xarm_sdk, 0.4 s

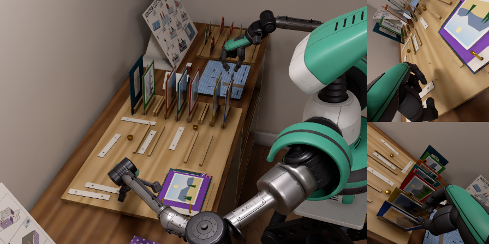R 453 -333 1040, 3 1 -100, 98 18 3, 15, tips 15 32 125, 24 62 126, 6 62 125, -10 40 66, -22 39 59. L 570 246 862, 29 6 -95, -22 98 0, 19, tips 17 -24 106, 17 -70 108, 7 -44 74, -10 -40 66, -21 -39 60. Base. Camera -58 1115 1923, 35 -72 -60, -90 -44 0
right.set_servo_cartesian([453.3, -333.1, 1040.2, 178.2, 0.0, 100.3])
right.set_gripper_position(130)
right.move_thumb(15.0, 32.0, 124.8)
right.move_index(23.6, 61.8, 125.5)
right.move_middle(6.3, 61.6, 125.5)
right.move_ring(-9.7, 40.1, 66.2)
right.move_little(-21.5, 39.0, 59.4)
left.set_servo_cartesian([570.4, 246.4, 861.9, -179.7, 17.5, -167.3])
left.set_gripper_position(164)
left.move_thumb(17.3, -23.6, 106.3)
left.move_index(16.8, -70.2, 107.9)
left.move_middle(6.6, -43.9, 73.9)
left.move_ring(-9.7, -40.4, 66.2)
left.move_little(-21.2, -38.9, 59.8)
base.move(0.0, 0.0, 0.0)

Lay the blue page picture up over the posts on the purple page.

right.set_servo_cartesian([453.3, -333.0, 1039.8, 178.2, -0.1, 100.3])
right.set_gripper_position(129)
right.move_thumb(15.2, 32.1, 124.8)
right.move_index(23.6, 62.2, 125.5)
right.move_middle(6.2, 61.3, 125.5)
right.move_ring(-9.7, 40.3, 65.4)
right.move_little(-21.3, 38.6, 59.5)
left.set_servo_cartesian([659.7, 267.0, 851.5, -180.5, 17.6, -166.8])
left.set_gripper_position(165)
left.move_thumb(17.3, -23.6, 107.0)
left.move_index(16.8, -70.3, 107.9)
left.move_middle(6.6, -44.0, 73.9)
left.move_ring(-9.7, -40.6, 66.2)
left.move_little(-21.0, -38.9, 59.9)
base.move(-0.1, 0.1, 0.0)
